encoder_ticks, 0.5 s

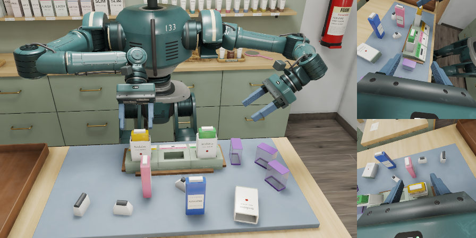R joints 93 27 -93 127 -137 97 100, 458 -54 181, 75 -1 -66, -1 -100 0, 70. L joints 55 78 -49 99 -47 78 -71, 418 290 195, 4 -79 -61, -100 -5 0, 80. Torso joints 385. Base. Camera 1181 24 640, -85 5 -52, 6 100 0
3104,2350,990,3494,489,3147,3182,70,2671,2936,1494,3179,1514,2940,1244,80,385,0,0,2048

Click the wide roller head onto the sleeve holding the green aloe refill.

3115,2480,997,3385,502,3039,3064,70,2669,2936,1493,3179,1514,2939,1241,80,386,0,0,2048
